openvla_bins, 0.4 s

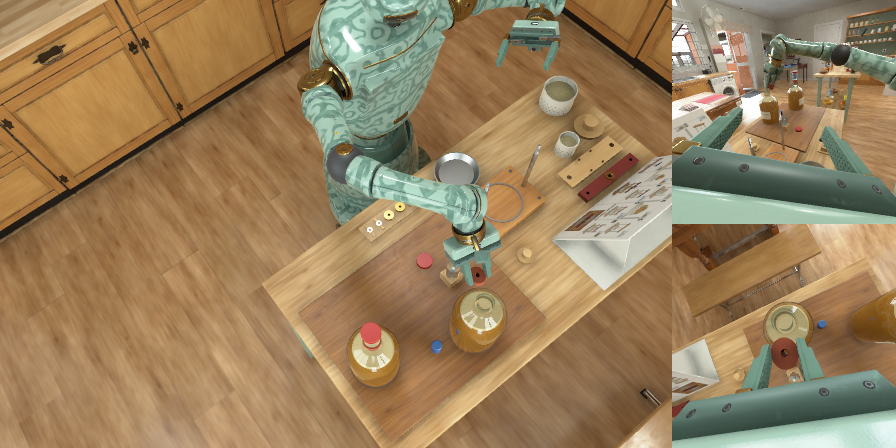R 319 115 1302, 28 75 60, -91 41 -9, 34. L 472 -408 1463, -41 86 -29, -82 -21 52, 110. Base. Camera 1545, -9 -43 -90

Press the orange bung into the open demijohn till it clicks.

136 147 118 128 128 128 63 128 128 128 128 128 128 255 128 128 128
